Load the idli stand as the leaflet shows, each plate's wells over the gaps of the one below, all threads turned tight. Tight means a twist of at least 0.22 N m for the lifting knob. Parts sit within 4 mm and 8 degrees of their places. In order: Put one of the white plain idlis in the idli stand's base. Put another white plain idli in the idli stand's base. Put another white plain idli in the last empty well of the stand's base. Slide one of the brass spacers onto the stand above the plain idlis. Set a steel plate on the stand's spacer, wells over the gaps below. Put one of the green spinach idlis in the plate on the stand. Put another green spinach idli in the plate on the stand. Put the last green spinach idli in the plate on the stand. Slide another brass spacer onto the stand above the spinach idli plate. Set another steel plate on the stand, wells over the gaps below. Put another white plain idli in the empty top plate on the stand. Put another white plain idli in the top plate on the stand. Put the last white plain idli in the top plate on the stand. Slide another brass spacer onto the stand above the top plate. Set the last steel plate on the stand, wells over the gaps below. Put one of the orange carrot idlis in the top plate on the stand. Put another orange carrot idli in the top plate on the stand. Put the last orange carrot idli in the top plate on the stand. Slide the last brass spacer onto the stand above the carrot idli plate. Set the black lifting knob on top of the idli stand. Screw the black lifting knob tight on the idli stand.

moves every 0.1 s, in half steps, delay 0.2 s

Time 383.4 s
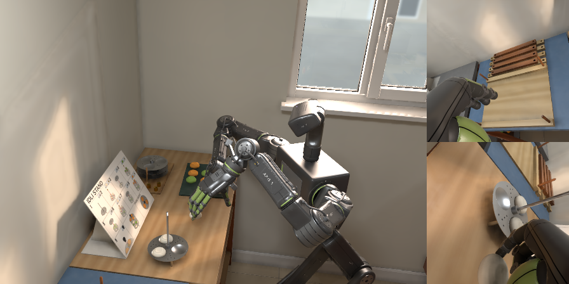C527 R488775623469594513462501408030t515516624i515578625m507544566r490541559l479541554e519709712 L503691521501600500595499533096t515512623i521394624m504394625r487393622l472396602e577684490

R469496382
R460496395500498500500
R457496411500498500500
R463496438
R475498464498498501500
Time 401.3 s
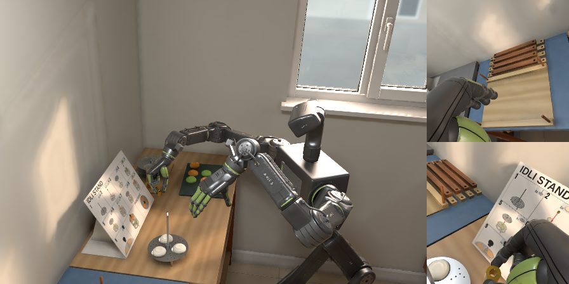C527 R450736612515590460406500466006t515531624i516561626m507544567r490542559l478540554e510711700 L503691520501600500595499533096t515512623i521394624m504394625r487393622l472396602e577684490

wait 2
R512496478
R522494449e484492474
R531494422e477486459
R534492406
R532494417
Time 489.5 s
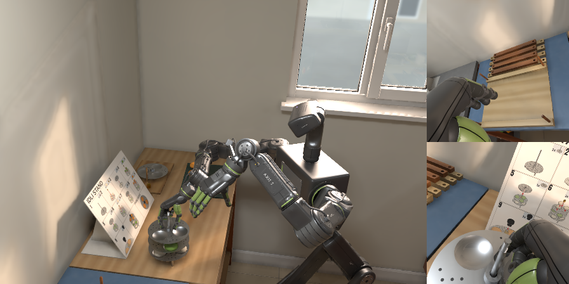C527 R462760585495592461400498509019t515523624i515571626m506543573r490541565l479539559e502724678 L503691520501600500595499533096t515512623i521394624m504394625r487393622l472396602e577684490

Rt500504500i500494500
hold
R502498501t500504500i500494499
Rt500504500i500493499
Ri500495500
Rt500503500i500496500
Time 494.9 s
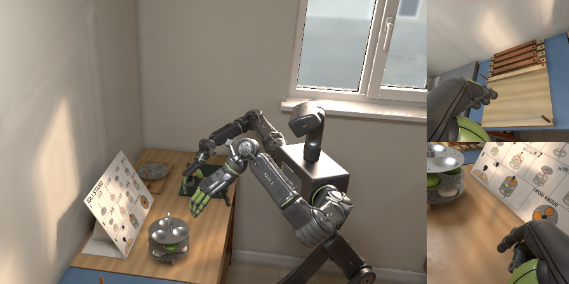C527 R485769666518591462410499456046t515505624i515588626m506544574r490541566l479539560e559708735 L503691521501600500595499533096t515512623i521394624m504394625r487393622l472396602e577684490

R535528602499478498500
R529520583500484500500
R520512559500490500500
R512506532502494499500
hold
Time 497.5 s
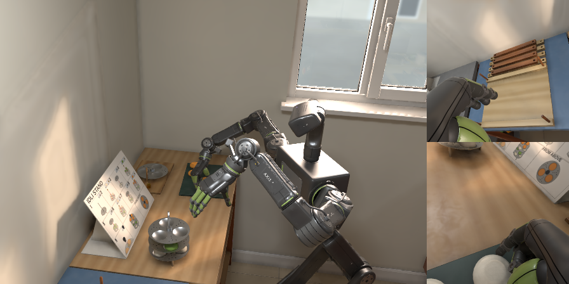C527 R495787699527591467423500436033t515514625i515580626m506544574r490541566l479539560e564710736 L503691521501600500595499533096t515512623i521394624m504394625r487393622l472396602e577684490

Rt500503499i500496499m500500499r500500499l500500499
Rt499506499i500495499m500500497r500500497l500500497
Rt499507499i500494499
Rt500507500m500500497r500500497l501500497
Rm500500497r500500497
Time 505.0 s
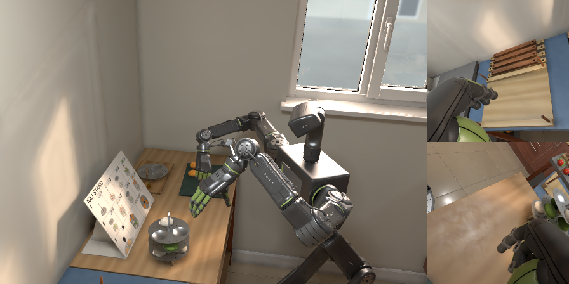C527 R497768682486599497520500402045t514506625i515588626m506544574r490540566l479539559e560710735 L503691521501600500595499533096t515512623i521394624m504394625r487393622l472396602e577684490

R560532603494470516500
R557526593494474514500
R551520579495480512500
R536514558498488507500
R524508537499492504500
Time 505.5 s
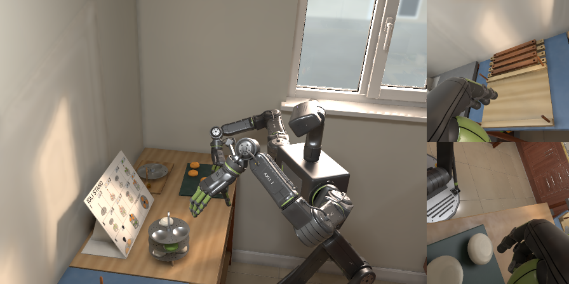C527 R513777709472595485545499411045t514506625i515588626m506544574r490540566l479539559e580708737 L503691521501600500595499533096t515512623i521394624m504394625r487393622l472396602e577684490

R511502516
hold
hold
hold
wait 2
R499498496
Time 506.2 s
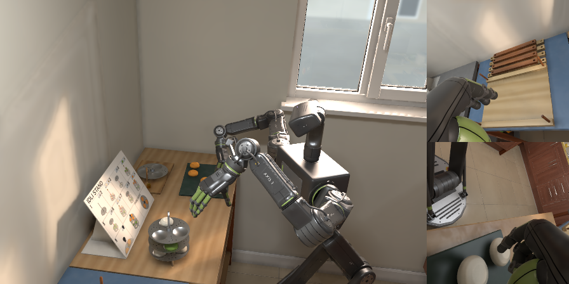C527 R517779716470594482550500413045t515506625i515588626m506544574r490540566l479539559e584708737 L503691521501600500595499533096t515512623i521394624m504394625r487393622l472396602e577684490

hold
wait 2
R504516501
R505536503t501504500i500497500
R502540501
R502532499t500504500
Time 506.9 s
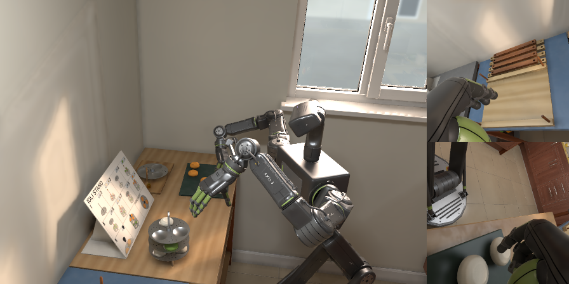C527 R517780716470594483550500413045t515506625i515588626m506544574r490540566l479539559e584709737 L503691521501600500595499533096t515512623i521394624m504394625r487393622l472396602e577684490

R501516498t500504500i500497500
Ri500497500
Rt500503500i500497500
Rt500503500i500496500
R502498499t500503500i500496500
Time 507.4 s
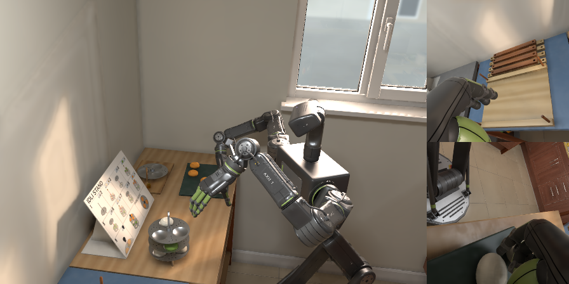C527 R517787716470594482550500413037t515512625i515583626m506544574r490540566l479539559e582710737 L503691521501600500595499533096t515512623i521394624m504394625r487393622l472396602e577684490

Rt500503500i500495500
Rt500501500i500498500
Rt501505499i501495499m500500498r500500498l500500499
Rm500500497r500500497l500500497
Rt500507499i500494499m500500497r500500497
Rm500500497r500500497l501500497
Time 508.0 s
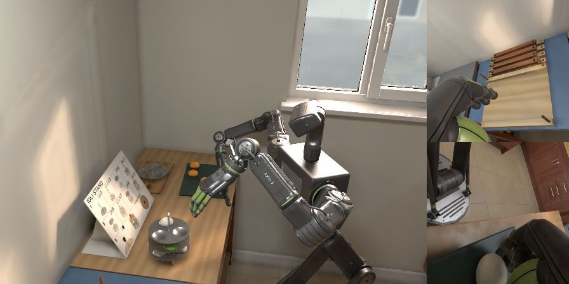C527 R517787716470594483550500413033t515513624i515579626m506544573r490540566l479539559e582710737 L503691521501600500595499533096t515512623i521394624m504394625r487393622l472396602e577684490

Rt500506500m500500497r500500497
Rm500500497l500501498
hold
R501494498m500500498r500501498l500501499
R497478490e508502500
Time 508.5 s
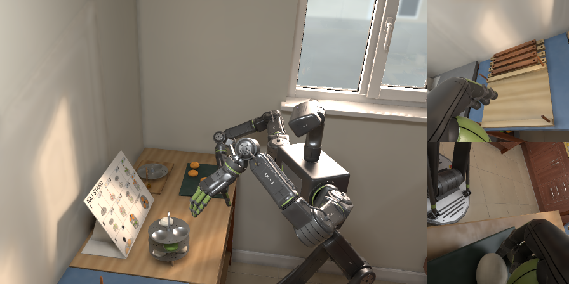C527 R517788716470594483550500413032t515515624i515579625m506544568r490540561l479540555e582710737 L503691521501600500595499533096t515512623i521394624m504394625r487393622l472396602e577684490

R494458479e510502499
R483442451
R475434424
R466436402
R463444390500502500500
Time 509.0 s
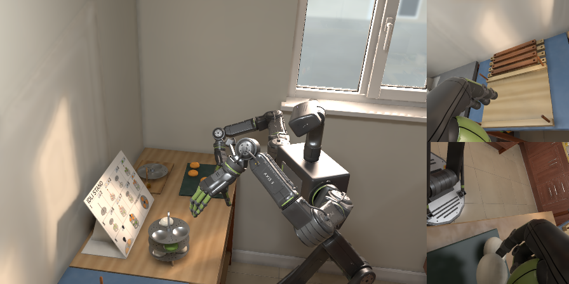C527 R514778709470594483550500413031t515515624i515579625m506544566r490541559l479541554e583710737 L503691521501600500595499533096t515512623i521394624m504394625r487393622l472396602e577684490

R463454384
R465460383500504500500
R464466381500506500500
R464468379498506501500
R464472379498506501500
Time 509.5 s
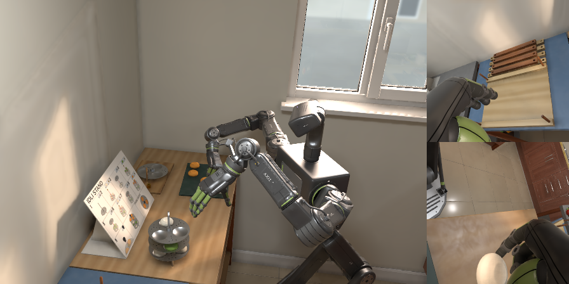C527 R504765678470594484548501412031t515515624i515579625m506544566r490541559l479541554e572709737 L503691521501600500595499533096t515512623i521394624m504394625r487393622l472396602e577684490

R465474377498506501500
R465478377498508501500
R465480377498508501500
R465482377499506502500e393504442
R465482377501506502500e393498428
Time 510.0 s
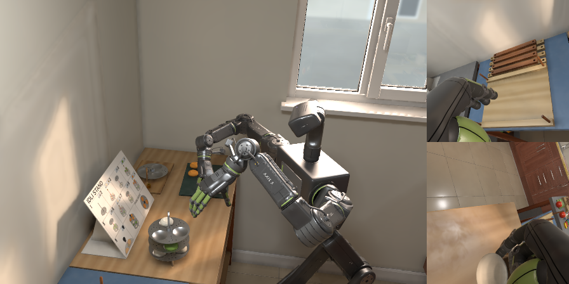C527 R494759644470594486542500409031t515515624i515579625m506544566r490541559l479541554e545712730 L503691521501600500595499533096t515512623i521394624m504394625r487393622l472396602e577684490

R464484379501508502500e401496419
R463488377e408496411
R463490377498506501500e416494402
R464490379498506501500
R466492387501506502500
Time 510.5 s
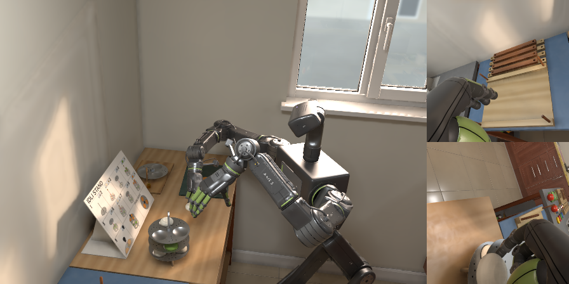C527 R483755610469594487537500407031t515515624i515579625m506544566r490541559l479541554e517712709 L503691521501600500595499533096t515512623i521394624m504394625r487393622l472396602e577684490

R468494399
R475496424
R482496453
R490498480
hold
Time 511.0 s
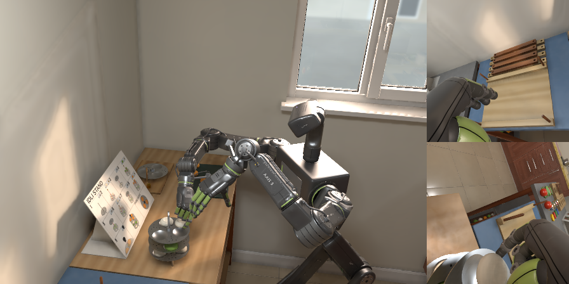C527 R475753583469594489534500406031t515515624i515579625m506544566r490541559l479541554e502711683 L503691520501600500595499533096t515512623i521394624m504394625r487393622l472396602e577684490

hold
hold
hold
hold
R503498503
hold
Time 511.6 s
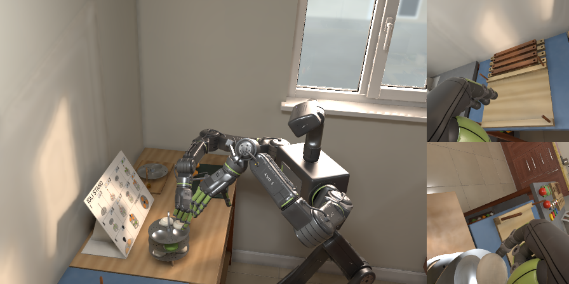C527 R474753582468594488534500406031t515515624i515579625m506544566r490541559l479541554e501711680 L503691520501600500595499533096t515512623i521394624m504394625r487393622l472396602e577684490

R501498504
hold
hold
hold
R502514501e498504501
R503530503e501508502
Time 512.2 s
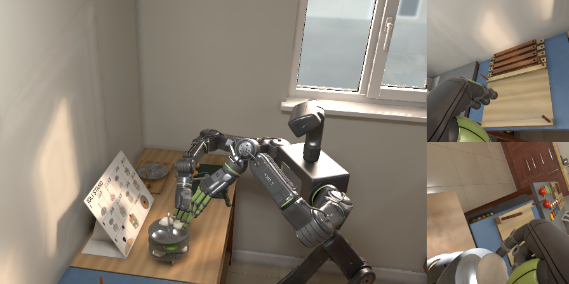C527 R474753582468594488534500406031t515515624i515579625m506544566r490541559l479541554e501711681 L503691520501600500595499533096t515512623i521394624m504394625r487393622l472396602e577684490

R501534504
R501524502t500504500i501496500r500501499
R502512501t500501500i500499500r500501500
Rt500499500i500501500r500499500
R502498501t500497500i500503500r500499500
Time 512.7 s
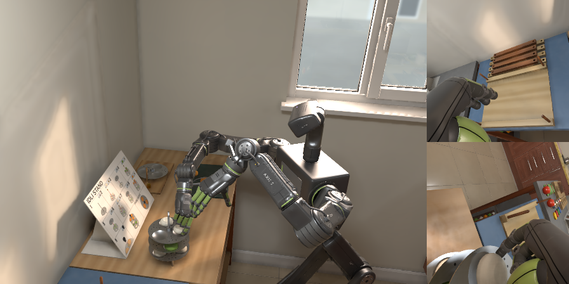C527 R474760582468594488534500406032t515514624i515579625m506544566r491541559l479541554e502714681 L503691520501600500595499533096t515512623i521394624m504394625r487393622l472396602e577684490

Rt500495500i500505500
Rt500494500i500506500m500500504r500500502l500500502
Rm500500506r500500504l500500503
Rm500500506
Rm500500504r499500504
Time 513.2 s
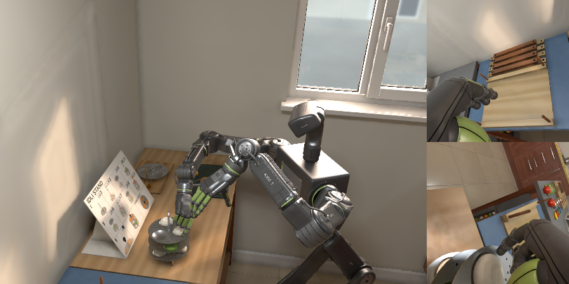C527 R474761582468594488534500406041t515509624i515585625m506544568r491540560l479541555e502714681 L503691520501600500595499533096t515512623i521394624m504394625r487393622l472396602e577684490

Rl500500502
hold
Rr500500501
Rl500499501
R503496503
R505482511500502500500
R510464526499504498500t500498500i500502500l501499501
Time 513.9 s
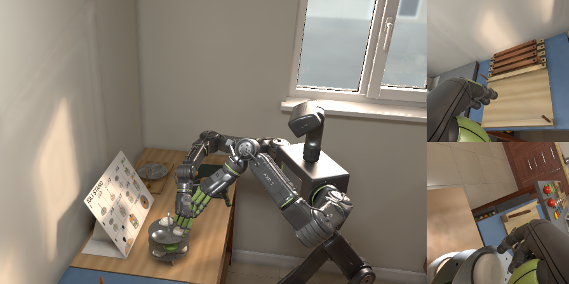C527 R474761582468594488534500406043t515507624i515586625m506543574r490540566l478540559e502714681 L503691520501600500595499533096t515512623i521394624m504394625r487393622l472396602e577684490

R522460554501506496500m500500501
R533464582502510491500
R539478603503516489500
R544496612504518486500e555494592
R545508614504520484500e564498589
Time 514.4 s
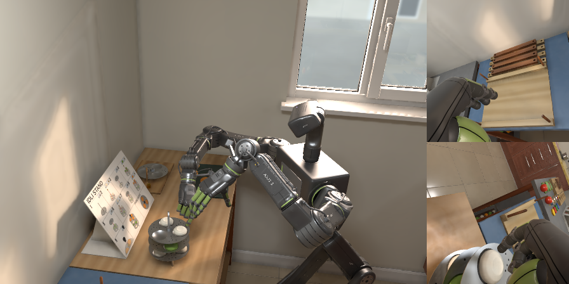C527 R479753594471595490529499404045t515505624i515588625m506543574r490540566l479539560e506711692 L503691520501600500595499533096t515512623i521394624m504394625r487393622l472396602e577684490

R542516613503522482500e574504586
R542524611503522482500e581510582
R543526610503522482500e589508575
R543530610502522480500
R541532609501524481500
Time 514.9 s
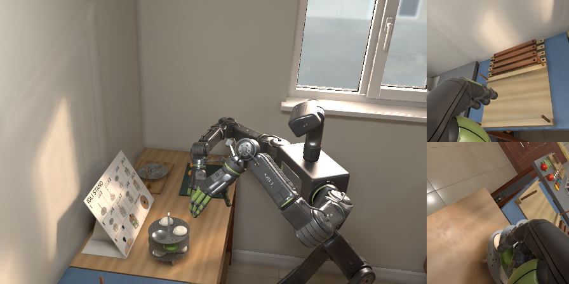C527 R490756625483599497510499400045t515505624i515588625m506543575r490540566l479539560e525711717 L503691521501600500595499533096t515512623i521394624m504394625r487393622l472396602e577684490

R539534609501524481500
R538536607501522481500
R539536607499522484500
R539536607497522484500e597496523
R541536609497520484500e592498514
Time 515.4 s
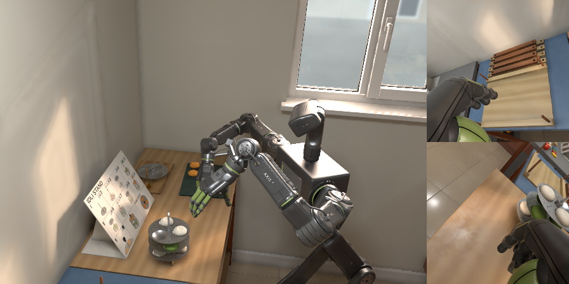C527 R502766656500600499488499401045t515505624i515588625m506543575r490540566l479539560e554712733 L503691521501600500595499533096t515512623i521394624m504394625r487393622l472396602e577684490

R539534607498518486500e579498507
R537530602498516488500
R531524591499512490500
R525516568500508494500
R515508543
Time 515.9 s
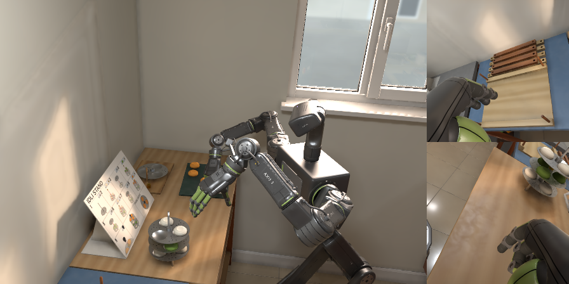C527 R513776685513599495469499405045t515505624i515588625m506543575r490540566l479539560e578710737 L503690521501600500595499533096t515512623i521394624m504394625r487393622l472396602e577684490

R508502520501502498500
hold
R499498498500500500500
hold
R501498498
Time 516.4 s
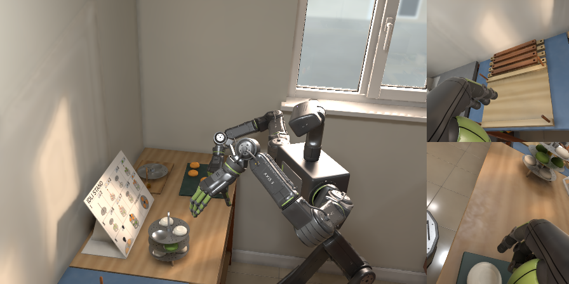C527 R517779696517598494465500406045t515505624i515588625m506543575r490540566l479539560e583710737 L503691521501600500595499533096t515512623i521394624m504394625r487393622l472396602e577684490

hold
hold
hold
R501496496
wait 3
R502518499
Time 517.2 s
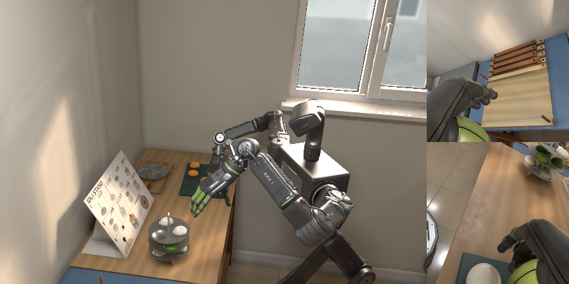C527 R516778696516598494465500406045t515505624i515588625m506543575r490540566l479539560e583710737 L503691521501600500595499533096t515512623i521394624m504394625r487393622l472396602e577684490

R502538499t500504500i500494500
R502540499
R501532498t500504500i500495500
R501518498t500504500i500495500
Rt500504500i500495500
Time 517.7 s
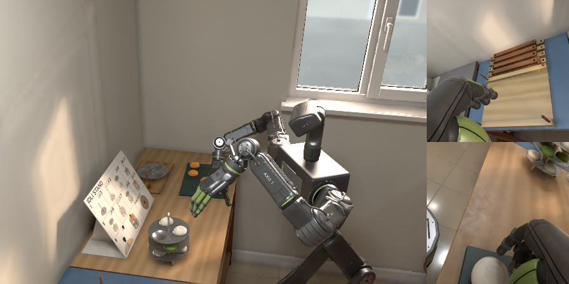C527 R516786696517598493465500406040t515508624i515583625m506543575r490540566l479539560e581710737 L503691521501600500595499533096t515512623i521394624m504394625r487393622l472396602e577684490

Rt500504500i500495500
Rt500503500i500495500
Rt500499500i500499500
Rt501504500i501496500m500500499r500500499l500500499
Rt501506500i501495500m500500497r500500497l500500497
Rt501507499i501494499
Rt500507499i500494499m500500497r500500497l501500497
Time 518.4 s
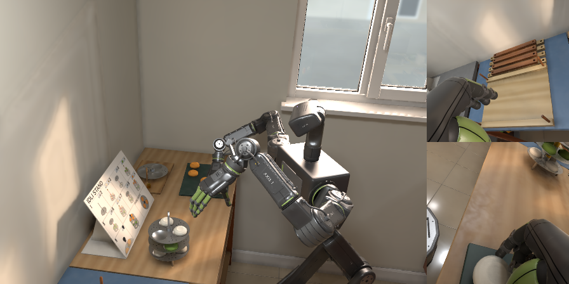C527 R516788696516598494465500406034t515512624i515577625m506543574r490540566l479539560e580710737 L503691521501600500595499533096t515512623i521394624m504394625r487393622l472396602e577684490

Ri500494499m500500497r500500497
Rm500500497l501501498
Rm500500497r500501498l500501498
R501494498
R499478496
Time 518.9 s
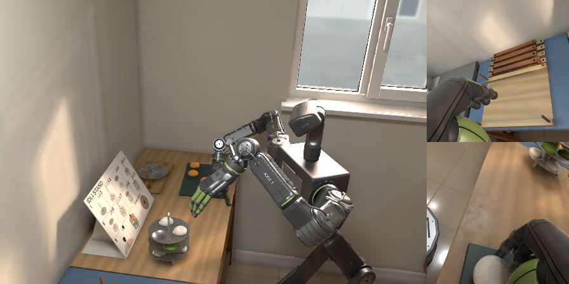C527 R516788696516598494465500406031t515514624i515576625m506544569r490540561l479539555e580710737 L503691521501600500595499533096t515512623i521394624m504394625r487393622l472396602e577684490

R493458492m500501498r500501499l500501499
R480436477500504500500
R465420458500508500500
R455414440500516500500
R449418428500524500500e462502499
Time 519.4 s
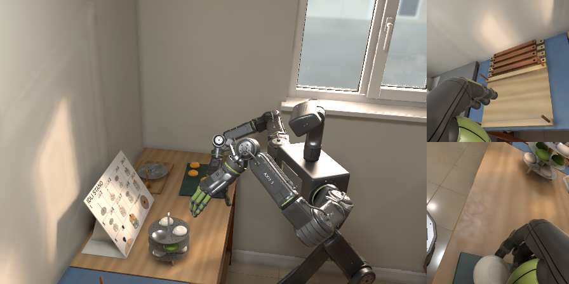C527 R513777693516598493463500407031t515514624i515576625m506545566r490541559l478541553e579709737 L503690521501600500595499533096t515512623i521394624m504394625r487393622l472396602e577684490

R448424417500528500500e451506498
R448428411500530500500e440504495
R451434406500534500500e431502492
R454438403500536500500
R455440399498538501500
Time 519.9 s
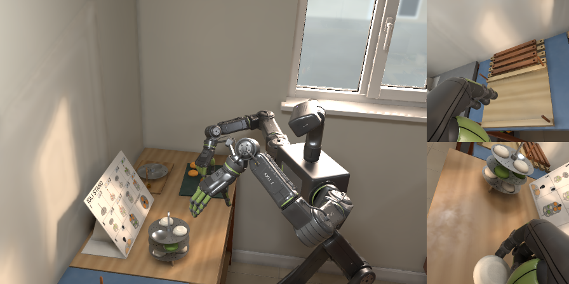C527 R500758674514599491445500417031t515514624i515576625m506545566r490541559l478541553e569710737 L503691521501600500595499533096t515512623i521394624m504394625r487393622l472396602e577684490

R457444398498538501500
R458446396500540500500
R462448394500542500500
R461452393498542501500
R463454390498542501500e386482411
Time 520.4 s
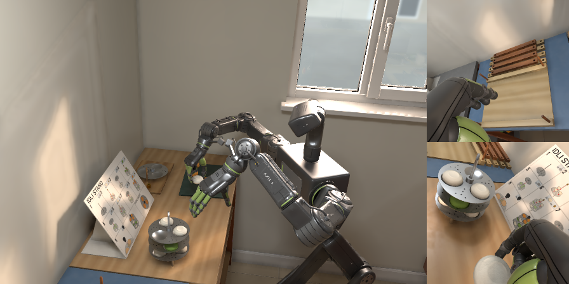C527 R487742646510599486420500441031t515514624i515576625m506545566r490541559l478541553e542711729 L503691521501600500595499533096t515512623i521394624m504394625r487393622l472396602e577684490

R465458389500540500500e391474393
R466460387500540500500e401470379
R466468385500538500500e417464370
R466472385501536502500
R467480383501534502500
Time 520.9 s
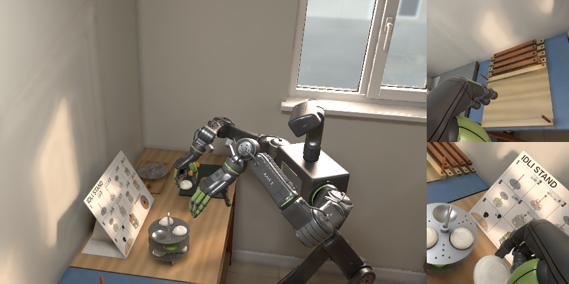C527 R476731616505598483403501475031t515514624i515576625m506545566r490541559l478541553e512706702 L503691521501600500595499533096t515512623i521394624m504394625r487393622l472396602e577684490

R465490383498532501500
R462508388498530501500
R461530399501526502500
R462560430501518502500e494520412
R464584463498512501500e496536453
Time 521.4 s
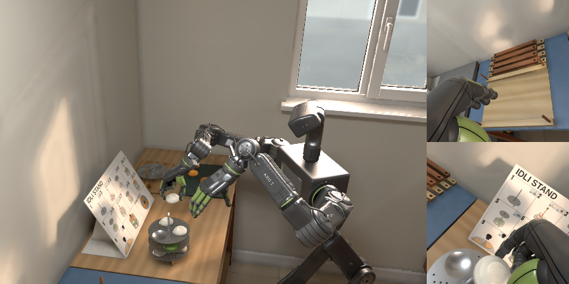C527 R465727584499598482400501507031t515514624i515576625m506545566r490541559l478541553e499699665 L503691520501600500595499533096t515512623i521394624m504394625r487393622l472396602e577684490

R467590495e495548491
R476586518e495546512
R484564524498500501500
R493540517
R498514509
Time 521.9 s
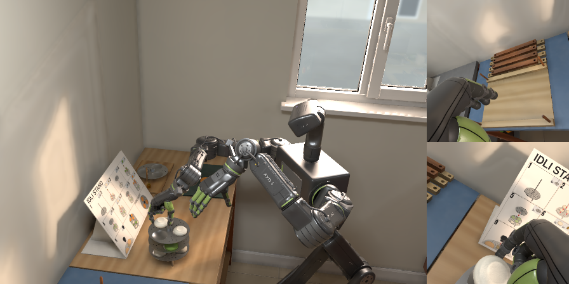C527 R455748574497598483402500518031t515514624i515576625m506545566r490541559l479541553e498708653 L503691520501600500595499533096t515512623i521394624m504394625r487393622l472396602e577684489

hold
hold
hold
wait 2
R503498503
R502498506
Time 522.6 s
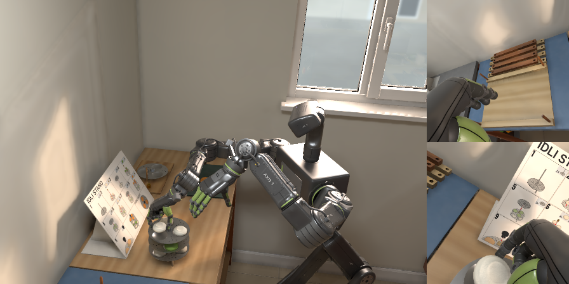C527 R454753576497598482402500518031t515514624i515576625m506545566r490541559l479541553e498711656 L503691520501600500595499533096t515512623i521394624m504394625r487393622l472396602e577684490

hold
hold
hold
R502514499
R501530498
R502532499
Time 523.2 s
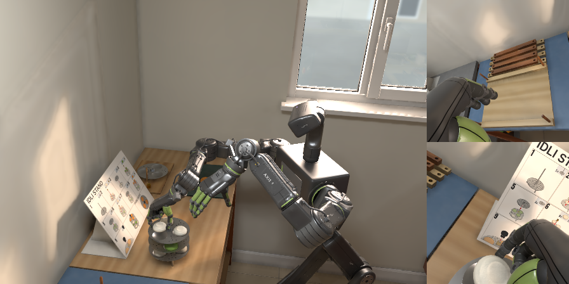C527 R454753577497598482402500518031t515514624i515576625m506545566r490541559l479541553e498711656 L503691520501600500595499533096t515512623i521394624m504394625r487393622l472396602e577684490

R501524502t500504500i500495500
R501512502t500501500i500498500
Rt500499500i500501500
R502496501t500497500i500504500
Rt500495500i500505500
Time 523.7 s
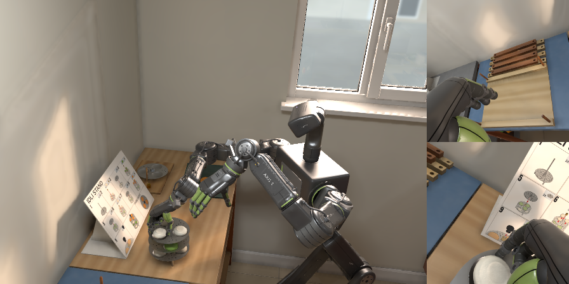C527 R454761576497598483402500518032t515514624i515576625m506545566r490541559l479541553e498715656 L503691520501600500595499533096t515512623i521394624m504394625r487393622l472396602e577684490

Rt500493500i500509500m500499504r500500502l500500502
Rt500496500m500499505
Ri500504500m500500506l501498503
Rm500500504r500500502l501498503
Rm500500503l500498503
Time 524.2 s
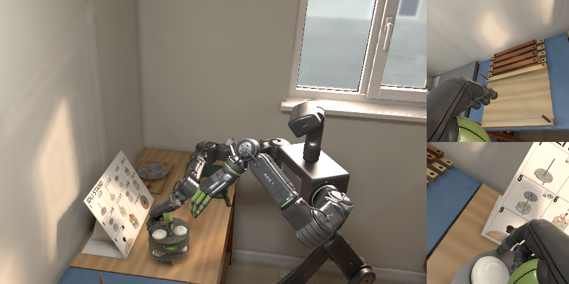C527 R454761576497598483402500518043t514507624i515585625m506544569r490541561l478541555e498715656 L503691520501600500595499533096t515512623i521394624m504394625r487393622l472396602e577684490

Rr500500502l500500502
Rr500500502l500500502
hold
R501496502r500500502
R502480501r500499501
R505458503t500506500i500495500r500499501
R511430509t500512500i500489500e499462504 Le498502501
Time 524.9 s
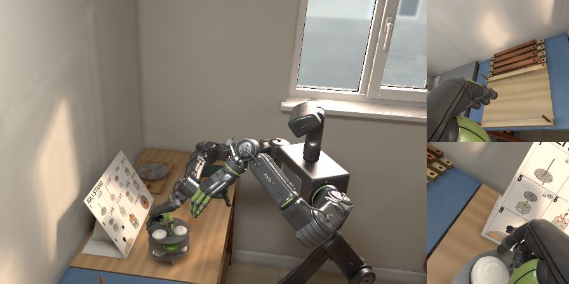C527 R454760576497598483402500518043t515507624i515586625m506544574r490541565l479539559e498715656 L503691520501600500595499533096t515512623i521394624m504394625r487393622l472396602e577684490

R520410517t500512500i500488500e501448510
R539408532t500510500i500494500
R552422553t500502500i500495500
R554454582500504500500t500501500
R551488606498510501500t500499500
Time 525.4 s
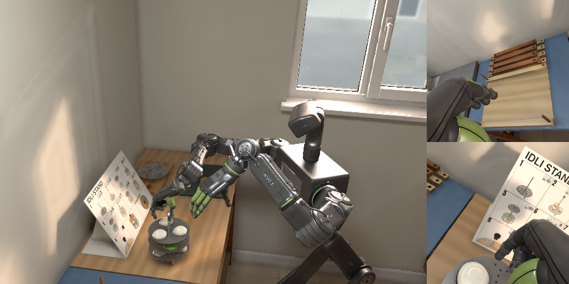C527 R458742580497598482402500518025t515519624i515575626m507544574r490540566l479539560e498705659 L503691520501600500595499533096t515512623i521394624m504394625r487393622l472396602e577684490

R535516617496514499500t501505499i501494499m500500499r500500499l500501499
R520534621496518499500t500502500i500499500m500500501r500500501l501500500e530522608
R508542623494522500500t501503500i501496500m499500500r499500500e540522605
R498544618494524500500t500500501i500502500m500500501r500500501l500500501
R487546617494526502500
